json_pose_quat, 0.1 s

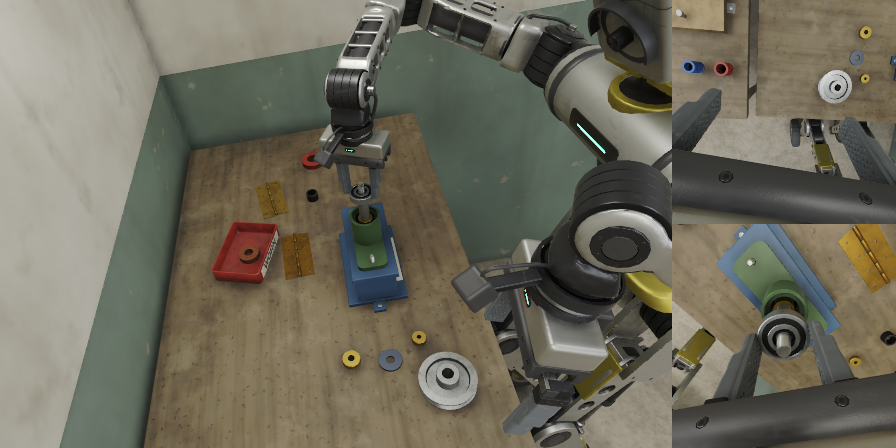R 432 -168 1003, 0 0 -100, 84 -54 0, 45. L 387 310 1168, 27 -7 -96, -26 -96 0, 110. Base. Camera 542 541 1648, -5 -70 -71, -97 21 -14
{"right": {"position": [0.432, -0.168, 1.003], "rotation": [0.001, -0.878, -0.478, -0.002], "gripper": 0.045}, "left": {"position": [0.387, 0.310, 1.168], "rotation": [0.018, 0.981, -0.132, 0.138], "gripper": 0.110}, "base": [0.000, 0.000, 0.000]}

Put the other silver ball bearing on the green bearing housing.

{"right": {"position": [0.432, -0.169, 0.978], "rotation": [0.002, -0.878, -0.478, -0.001], "gripper": 0.035}}
